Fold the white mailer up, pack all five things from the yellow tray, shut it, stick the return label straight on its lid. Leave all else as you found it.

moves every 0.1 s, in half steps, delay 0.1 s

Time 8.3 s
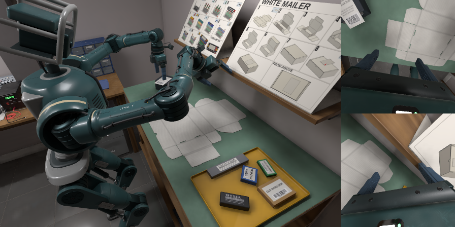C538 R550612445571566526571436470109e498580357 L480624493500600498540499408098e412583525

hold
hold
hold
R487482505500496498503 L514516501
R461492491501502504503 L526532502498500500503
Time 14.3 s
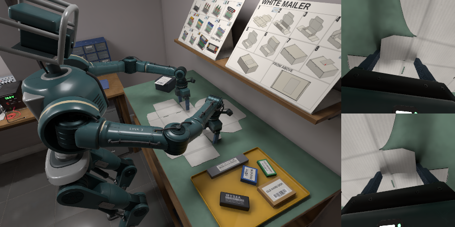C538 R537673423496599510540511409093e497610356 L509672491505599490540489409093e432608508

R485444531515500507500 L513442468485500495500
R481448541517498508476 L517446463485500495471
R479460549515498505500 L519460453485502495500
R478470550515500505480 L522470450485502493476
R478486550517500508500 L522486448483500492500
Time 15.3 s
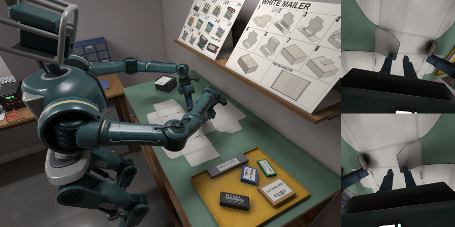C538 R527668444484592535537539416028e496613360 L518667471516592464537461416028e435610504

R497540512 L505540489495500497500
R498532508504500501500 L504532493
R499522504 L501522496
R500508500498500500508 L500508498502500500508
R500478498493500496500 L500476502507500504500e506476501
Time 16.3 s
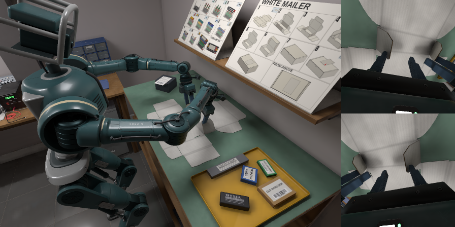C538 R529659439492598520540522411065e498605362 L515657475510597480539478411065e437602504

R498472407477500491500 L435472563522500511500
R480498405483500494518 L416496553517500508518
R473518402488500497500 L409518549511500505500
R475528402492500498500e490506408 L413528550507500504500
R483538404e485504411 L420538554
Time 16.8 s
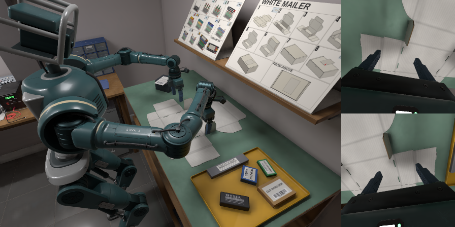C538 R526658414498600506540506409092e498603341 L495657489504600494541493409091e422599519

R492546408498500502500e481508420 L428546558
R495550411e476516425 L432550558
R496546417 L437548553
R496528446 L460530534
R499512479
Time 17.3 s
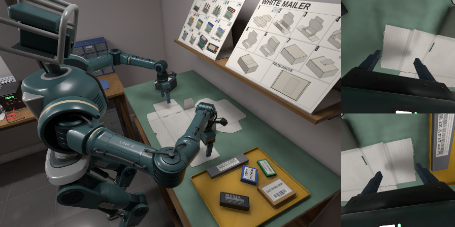C538 R524668393498600505540506409092e493606323 L478668502503600494541493409091e406603528

hold
L500500500
R500502500 L500504500
R498524500 L498524498
R496548499 L499548496e507510495
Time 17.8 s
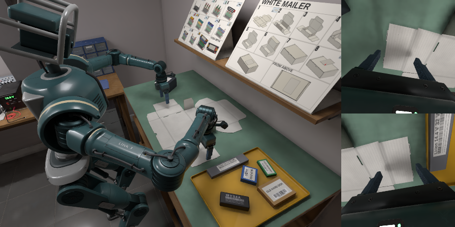C538 R524672393497600505540506409092e492607323 L478671502503600494540493409091e406604528

R497550497 L498548498e507510495
R498534500 L501534496e503512497
R495516511 L505516487
R491502523 L509502477
R491494523496500499500 L509492477504502501500
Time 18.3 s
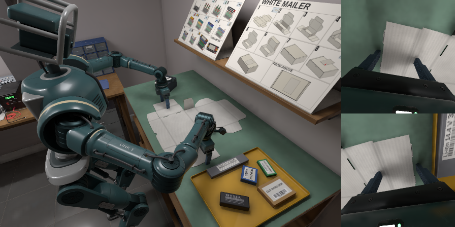C538 R523678394498600504540505408092e492610325 L479677500503600495541495409092e408606526

R493482513493500496500 L505482487507502504500
R492472517485498493500 L505472485515502505500
R491472521477498491500 L507474479523500509500
R488476526472500488500 L510476474528500512500
R487480530470500487500 L511480470529500515500
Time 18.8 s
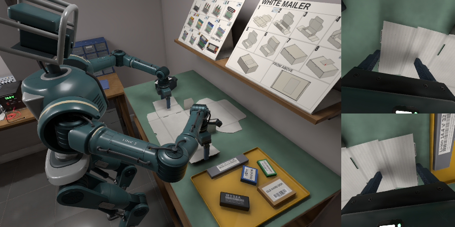C538 R522672396506599485539484409094e496607333 L479671499494599514541516410093e416603522

R485484531468498487500e518484576 L514484466532502513500
R484490533470498489500 L514490466528502512500
R488498526483498494500 L510498474515502507500
R493506515500500500500 L505506485500502500500
R500512498519500508500 L500512500481502492500
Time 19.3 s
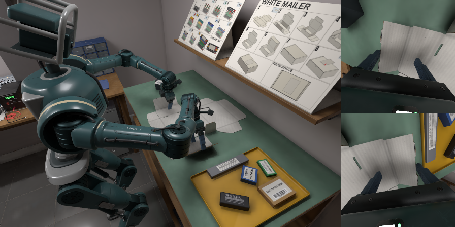C538 R521668400516592464536460416094e498605347 L481667495485592536538539416093e428601514

R505518485534498514500 L493518515466502486500
R510518474539498517500 L488518526460500485500
R505508468539500517500 L482506527463500483500e421502552
R482482469538500515500 L465480509465500484500e417492549
R452462475534500514500 L448460484467500484500e414488544
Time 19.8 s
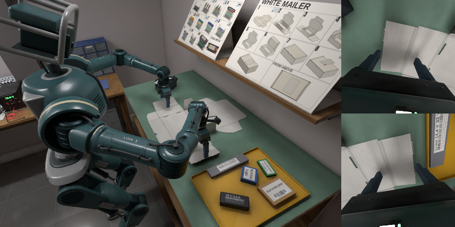C538 R521670393504600492540492409092e494606327 L476669500497600508540508409091e410601526

R426460494524500510500 L443460452476500490500
R411470513515500507500 L448470429485500495500
R406486528507500506500 L457484410492500498500
R408496535 L461496409496500499500
R423520534 L469520419
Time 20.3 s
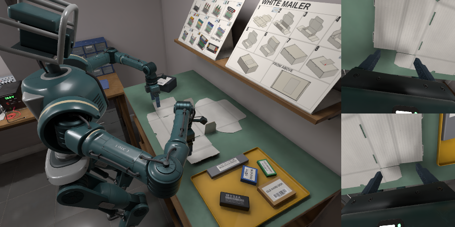C538 R499663396498600505540506409092e491606319 L464662481503600495540494409091e403601529

R443540526 L477538439
R468534513 L489532467
R488514506 L496514489
hold
hold
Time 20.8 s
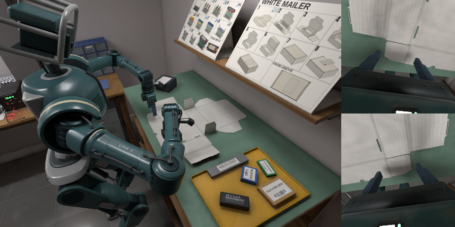C538 R491669400498600505540506409092e491609322 L461668473503600495540494409091e406604528

R502526500e501504504 L500526498e502504498
R502550502 L501548496
R500550502 L501550496
R499534504 L503534497
R493516513 L505516487
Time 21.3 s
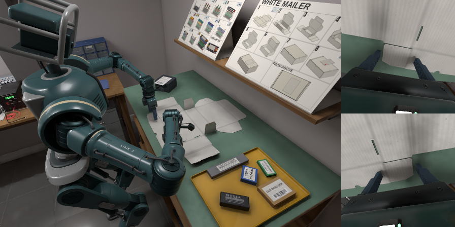C538 R491677400498600505540506409092e491612323 L461677473503600495540494409091e407608527

R491504523 L509502479
R491494523500500500500 L508490481500500502500
R492480517498500500500 L507476487504500501500
R492470519493498496500 L506468483510502502500
R489470520487498493500 L507470479515502505500
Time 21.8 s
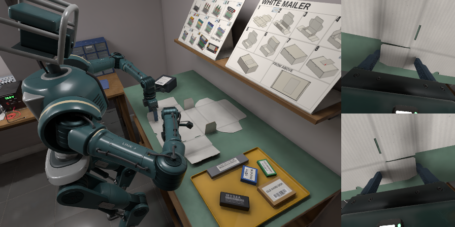C538 R490674402501600498539498408094e493612329 L462673471500600501541501409093e412606524

R488474526481498492500 L510476476519500508500
R488478528483500492500 L510480476517500508500
R493494515502500500500 L505496489498502500500
R498516498523498509500 L497516503479502491500
R503536488534498514500 L493534513468500487500
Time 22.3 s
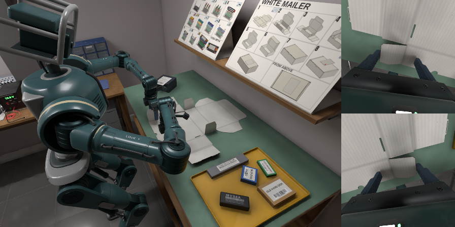C538 R490671403504599490539489409093e495610334 L463670470497600509540510409093e417605522

R505542489534500514500 L495540513466500486500
R500522502526500512500 L500522500474500490500
R493492515519500508500e492494480 L505492487483500492500e481498510
R491464523515500505500 L509464477485500493500e492484506
R487448530517500506484 L513446470483502492484
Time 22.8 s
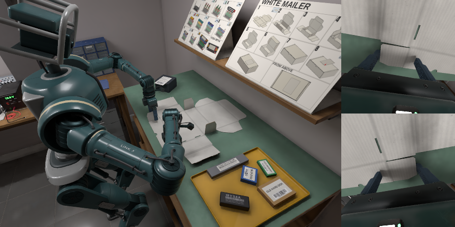C538 R490672403496600509539510408095e491611323 L462671470505599490541489409094e406607527

R483442539519498506500 L515442462481502492500
R479446549521498509469 L518446455479502491471
R475460558523498509500 L523462442477502491500
R471476563522498511460 L527482432477502491476
R471502567524498512465 L527506436477502491500
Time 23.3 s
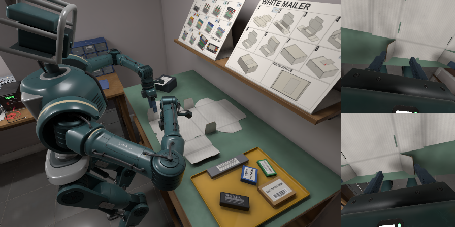C538 R486658411493598519539520410075e493607326 L466658461510598480539478411056e409603526

R473526564524498512461 L522524446475500492480
R478550550522500511500 L518538457479500493500
R485560538521500509480 L517546463483500494491
R488548528517500506500 L513542470485500493500
R490542518514500503500 L507542479489500493500e497522495
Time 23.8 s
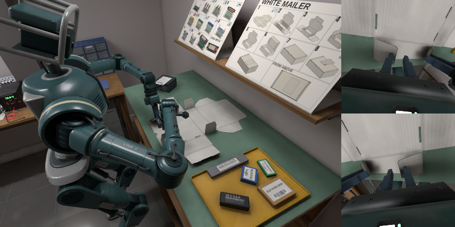C538 R481667423485593534537537415028e492616329 L471666450515592465537462415028e411611524

R495540513 L505540489
R498534508e497510503 L506532491
R499520506 L503520495498500500500
R500504502500500500508 L500506498500500500508
R500480500492500498500 L500478502507500504500
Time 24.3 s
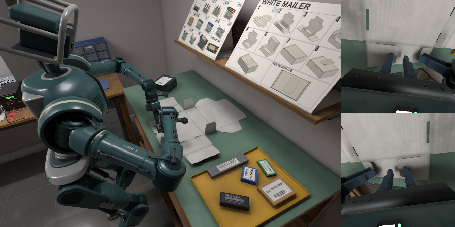C538 R480673425484592537537540416036e492618330 L472672448517592463537460416036e412614522

R503454495485500495517 L499450506515500505518
R507434485479500491500 L495434515521500509500
R510430474476498490517 L486432526524502510513
R519436461474494488500 L478440542526506510500
R526446457476486488507 L472452551524514510494
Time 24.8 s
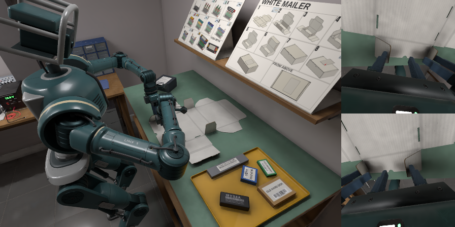C538 R483658420492598520541522411062e496609335 L469657453510597480537478410058e416603522

R524468475484476490500 L470472541517524506500
R519488498491468494500 L475488519512532501490
R515500514497464497500 L478500505506536499500
R514502520498462498504e506490526 L481502502504538499493e497490503
R514502522499462496500 L479504501504538499500
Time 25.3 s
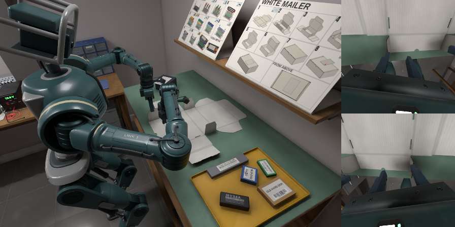C538 R488654419493599510565512425069e497604339 L463654459504599488511488401037e414599524

R514500522499462496503 L482504500505538497493
R514502520499462496500 L482504500504538499500
R516502520499462496500 L482504500504538499493
R514502522499462496500 L480504500502538498500
R514502522499462496504 L479504501502538498493
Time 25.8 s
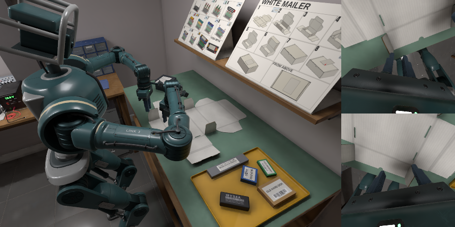C538 R492655425494600506589508454076e499603346 L457655459501600491473491404019e413599525

R514502522499462496500 L479504501504536499500
R516502520499464496500 L482502500505536497494
R516502520499464496500 L484502500505538497500
R514502520499462496505 L484504500504538499497
R514506522499462496500 L484506500504538499500
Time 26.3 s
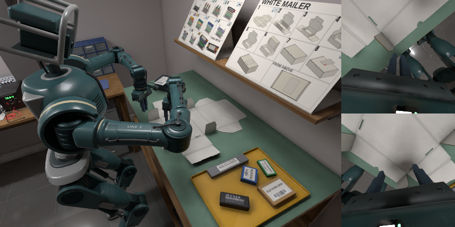C538 R495655430496600503598505483081e499603353 L453655459500600494446495416003e413599525

R514508522499462496500 L485508501502538498495
R516514520499462496500 L487512501502538498500
R516520520499462496504e499498524 L490514500504536499500e504494499
R514528520498464498500e498502526 L494516499505536497500e505496497
R514532522499464496503e497506524 L498516500503538497500
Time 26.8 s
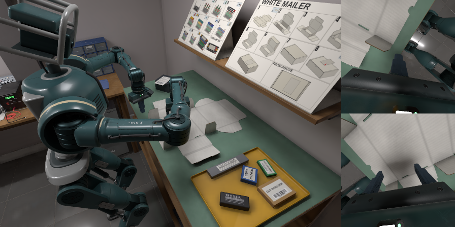C538 R499660435498600501598502517085e498603360 L450658459500600498421499439000e413598525

R516536522499462496500 L496520501502538498500
R514534520499464496500 L498520502504534499500
R508520512500478498500 L500514500502522498500
hold
R502500500
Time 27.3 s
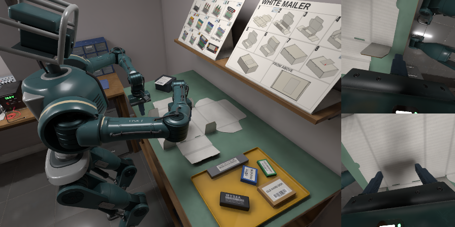C538 R501666439500600500592500540088e498605364 L450662459501600499408500460000e413600525

hold
R500504500 L502502502
R502522498 L509518506
R506544499 L517534508
R508554500498498500500 L513528505
R506552501 L505512503
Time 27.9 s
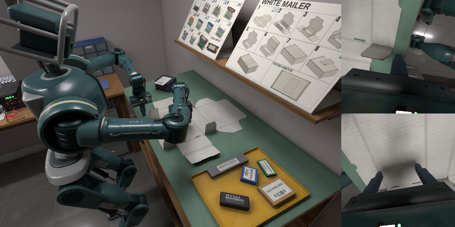C538 R503673439500600500592500540088e497609365 L452667460501600499409500459000e413602524

R504540501
R502528498 L502498500
R500516498 L511492505
R500516498 L523486509
L530476513
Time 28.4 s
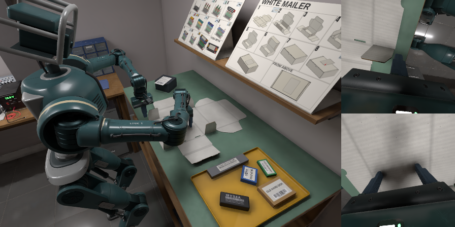C538 R503678439500600500591500541088e496611366 L453666461501600499409501459000e414602524

L534470514
L547468521
L556470525
L567478529
L571492530
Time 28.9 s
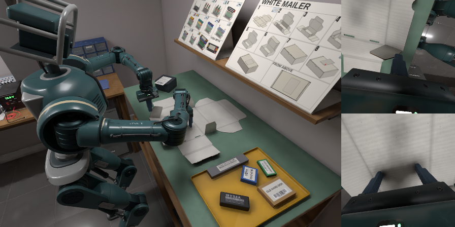C538 R503678440500600500591500541088e496611366 L463658465500600499408500460000e416598523

L573506533502498498500e524492485
L571516532
L563526529
L554530524
L534520514
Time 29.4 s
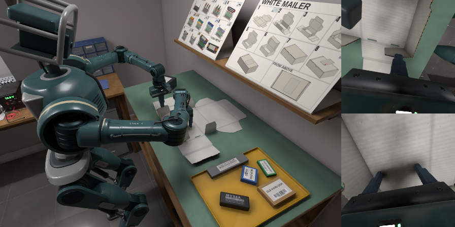C538 R503678440500600500591500541088e496611366 L479660473500600500409500459000e422598519

L515510507
L505510503
hold
R500510498500500500487
R500474498
R500430498500500500475e510460492
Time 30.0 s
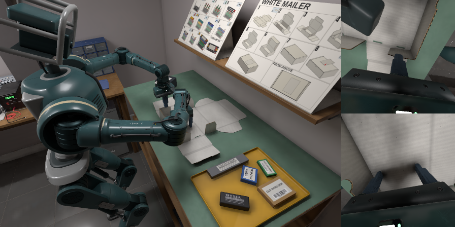C538 R503676439500600499591501541077e496611365 L482661474500600499409500459000e422599519

R502396502e512444494
R493398503502500500483e508448490
R462426506509500504500
R428458510519500508486
R404488515524500512500
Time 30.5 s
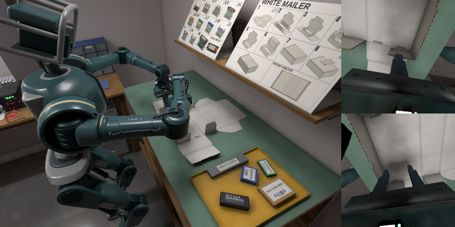C538 R498656440499600505591499541046e498602361 L482661474500600499409500459000e422598519

R404510517524500514492
R434546518516500510500
R469578518507500504495
R488594518e490540516
R494588517500500500493 L505504503500500498528
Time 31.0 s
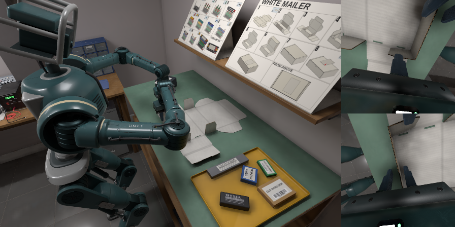C538 R481665444492598519591500541029e497612360 L482661474500600500409500459000e422598519

R497568514 L518478510
R498544508500500500478 L535454516500500500540
R497522503 L565456529500500500536
L592478539500500500540
L604494546500500500538
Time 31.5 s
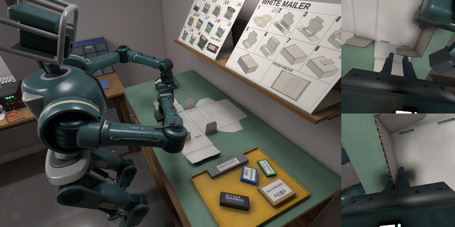C538 R481677447493598520592498540003e495616362 L495653480500600499409500459039e428596514

L603500546502500498540
L591518541502500498533
L573540533500500498525
L541566519e526526459
L511578507
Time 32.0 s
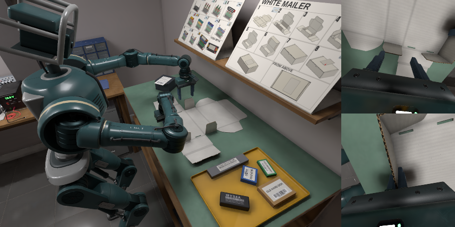C538 R481677447493598520592498540002e495616362 L514658489500600499409500459079e440599499

L489550495
L479508491
L474478488
L469474485500500502493
L465472484
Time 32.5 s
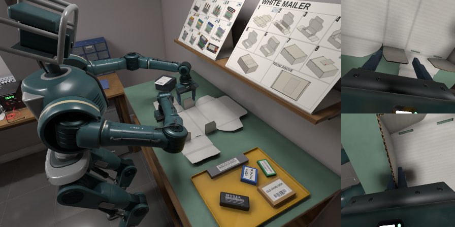C538 R480677447493598520591498541002e495616362 L511663487502600500409502459083e437600504

L461472483499502504483
L457478482
L457486482499500504488
L459492483e476490525
L459498483e479494522
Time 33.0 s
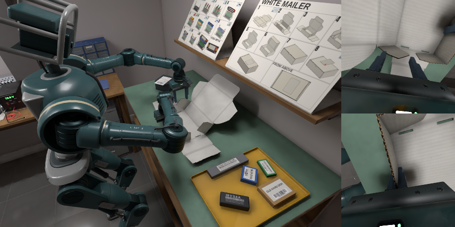C538 R480677447493598519591499541002e495616362 L502657483502600500409502459057e431597511

L457506480e479500520
L455514480e479500520
L455520482e480508518
L462522485e482512514
L476518490e490508508
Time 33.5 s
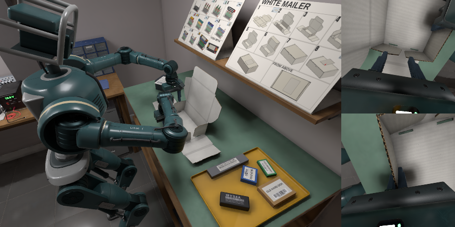C538 R480677447493598519591499541002e495615362 L491659478501600500409501459057e426598516

L487514493e498506502
Le500500500
L495510497
hold
hold
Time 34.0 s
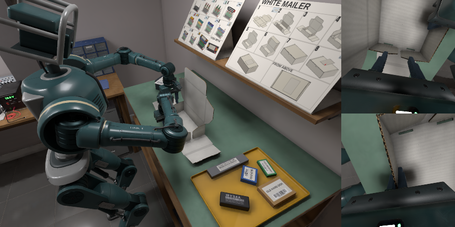C538 R480677447493598520591498541002e495616362 L490660478501600500409502459056e426598516

R498510500499500504514
hold
hold
hold
hold
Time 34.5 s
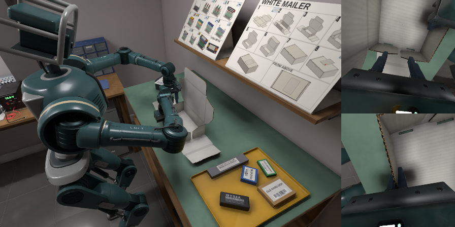C538 R479677446492598519591500541010e495616362 L490660478501600500409501459056e426598516

R506512501500502500500
R508504500
R510468494
R512424484
R509394479
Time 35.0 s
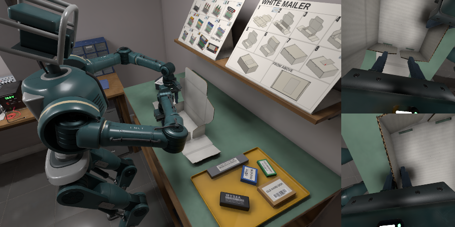C538 R480670445492598519592499540016e497613360 L490660478501600500409501459056e426598516

R512396476500502502497
R523422462499514506500e509460459
R535454444498526508500e505472440
R542480433500534510500
R542494432499536512496
